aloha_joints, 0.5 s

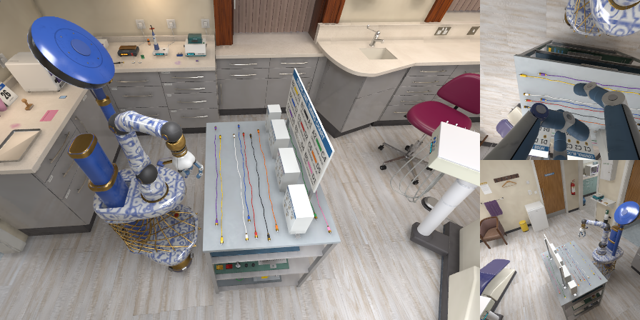R joints 35 -10 1 88 1 93 -102, 331 -182 1159, 13 -7 -99, 38 93 -2, 46, tips 0 28 102, 28 16 147, -27 16 147. Torso joints 411. Base. Camera 485 -796 1968, 6 65 -75, 100 -8 2
[0.617, -0.167, 0.013, 1.542, 0.014, 1.622, -1.788, 0.32, 0.000, 0.028, 0.102, 0.028, 0.016, 0.147, -0.027, 0.016, 0.147, 0.411, 0.000, 0.000, 0.000]

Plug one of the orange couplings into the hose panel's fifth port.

[0.578, -0.154, 0.017, 1.729, 0.040, 1.101, -0.942, 0.32, 0.000, 0.028, 0.101, 0.028, 0.016, 0.146, -0.028, 0.016, 0.146, 0.410, 0.000, 0.000, 0.000]
